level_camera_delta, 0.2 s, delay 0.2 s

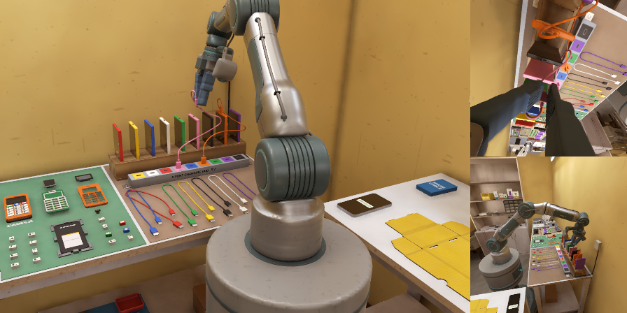R -100 408 1417, -24 94 -23, 50 -8 -86, 11. Base. Camera 622, 1 39 92, 100 -3 0

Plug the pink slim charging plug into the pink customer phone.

R488514513504491507498 B500500500
